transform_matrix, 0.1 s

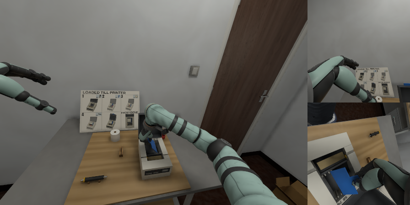R 548 -321 932, 17 -55 -82, 23 83 -51, 0, tips 13 34 103, 18 42 105, 3 43 105. L 476 8 1266, 37 -70 -61, -91 -13 -40, 81, tips 13 10 103, 18 -89 104, 3 -89 105. Base. Camera 163 -52 1367, 74 -53 -41, -54 -84 9
right matrix: -0.957 0.235 0.169 0.548 0.107 0.830 -0.547 -0.321 -0.269 -0.506 -0.820 0.932; gripper: 0.000; thumb: 0.013 0.034 0.103; index: 0.018 0.042 0.105; middle: 0.003 0.043 0.105
left matrix: -0.201 -0.908 0.367 0.476 -0.704 -0.127 -0.699 0.008 0.681 -0.399 -0.614 1.266; gripper: 0.081; thumb: 0.013 0.010 0.103; index: 0.018 -0.089 0.104; middle: 0.003 -0.089 0.105
base: 0.000 0.000 0.000

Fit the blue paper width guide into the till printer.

right matrix: -0.957 0.236 0.171 0.550 0.108 0.832 -0.544 -0.322 -0.270 -0.502 -0.822 0.930; thumb: 0.022 0.078 0.066; index: 0.013 0.008 0.080; middle: 0.005 0.024 0.092
left matrix: -0.201 -0.908 0.367 0.476 -0.703 -0.127 -0.699 0.008 0.682 -0.399 -0.613 1.266
